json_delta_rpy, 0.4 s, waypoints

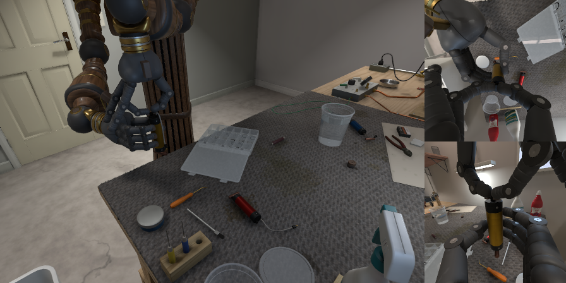R 716 89 248, 39 92 0, 92 -39 0, 22, tips 0 -20 144, 23 20 146, 0 19 146, -23 19 146. L 715 85 297, 0 1 -100, -46 89 1, 2, tips 0 12 129, 23 -94 136, 0 -8 130, -23 -93 137. Camera 1251 217 543, -85 2 -53, 5 100 -4

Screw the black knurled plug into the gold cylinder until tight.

{"right": {"position": {"x": -0.7, "y": 0.1, "z": 1.2}, "rotation": {"roll": 0.1, "pitch": -0.3, "yaw": 0.1}, "grip": 0.05, "thumb": {"thumb_x": 0.0, "thumb_y": 30.9, "thumb_z": -15.8}, "index": {"index_x": 0.0, "index_y": -17.4, "index_z": -6.7}, "middle": {"middle_x": 0.0, "middle_y": -17.3, "middle_z": -6.2}, "ring": {"ring_x": 0.0, "ring_y": -16.7, "ring_z": -6.4}}, "left": {"position": {"x": 0.5, "y": 0.2, "z": -0.3}, "rotation": {"roll": 0.0, "pitch": 0.1, "yaw": -4.1}, "grip": 0.00, "thumb": {"thumb_x": 0.0, "thumb_y": -6.0, "thumb_z": -3.0}, "index": {"index_x": 0.0, "index_y": -0.7, "index_z": 0.5}, "middle": {"middle_x": 0.0, "middle_y": 9.0, "middle_z": -4.9}, "ring": {"ring_x": 0.0, "ring_y": -1.4, "ring_z": -1.5}}}
